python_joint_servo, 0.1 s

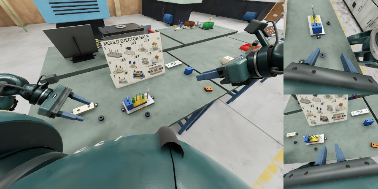R joints 83 65 -62 132 -95 66 24, 425 -140 1127, 49 50 -71, 71 -70 -1, 27. L joints -38 51 50 134 -70 89 -55, 260 298 999, 18 -69 -70, -97 -26 1, 68. Torso joints 412. Base. Head 13 48. Camera 106 18 1337, 65 15 -75, 22 -98 0
right.servo_j([1.452, 1.129, -1.090, 2.295, -1.650, 1.157, 0.412])
right.gripper.move(0.027)
left.servo_j([-0.671, 0.890, 0.872, 2.334, -1.227, 1.553, -0.961])
left.gripper.move(0.068)
torso.move(0.412)
base.move(0.000, 0.000, 0.000)
head.move(0.221, 0.846)

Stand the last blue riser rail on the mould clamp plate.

right.servo_j([1.451, 1.131, -1.090, 2.293, -1.648, 1.154, 0.408])
left.servo_j([-0.670, 0.892, 0.869, 2.335, -1.228, 1.550, -0.958])
base.move(0.003, -0.007, 0.015)
